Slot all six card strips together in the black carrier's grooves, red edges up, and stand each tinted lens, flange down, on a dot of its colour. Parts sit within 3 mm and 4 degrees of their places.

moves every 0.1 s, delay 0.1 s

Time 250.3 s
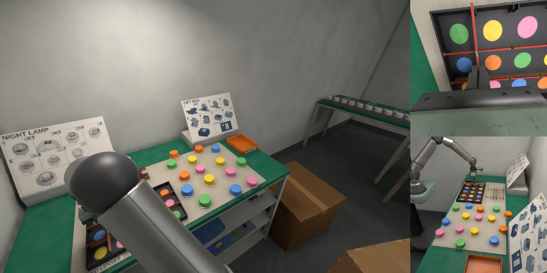C531 R401667349496600506586500552003e459554300

R502505497
R502506497500500500500
R501508498498500499500
R500510500497500498500
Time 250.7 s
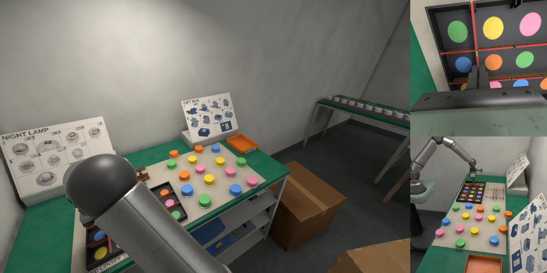C531 R401669348497600505586500552003e459555300

R500512500496500497500
R499511501
R500510501
R500506501500500500500
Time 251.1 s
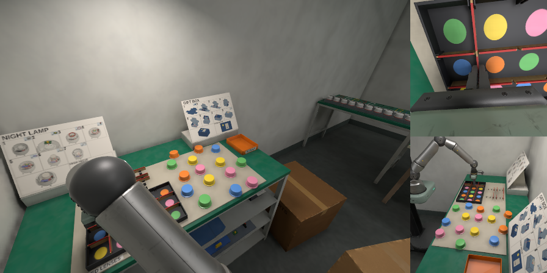C531 R401673348499600501586500552003e456559303

hold
R500504500
hold
R500500500500500500500
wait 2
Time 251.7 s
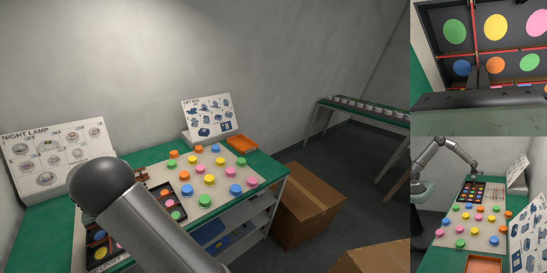C531 R401673348499600501586500551003e456558303

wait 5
R500500500500500500516
hold
hold
hold
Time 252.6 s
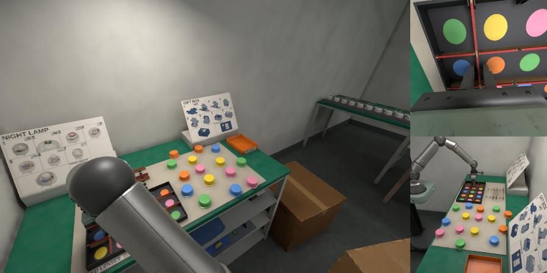C531 R401673348499600501586500551019e456558303

hold
R500497500499499500500
R500491500499498499500
R500482502500494499500
R499473503500487500500
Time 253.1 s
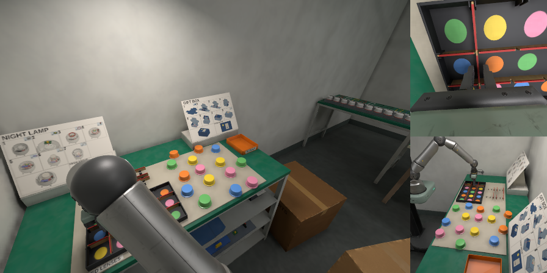C531 R401671348500600500584500554019e457558303

R499477509500483500500
R499488516500482500500
R499496522500482500500
R499499526500482500500
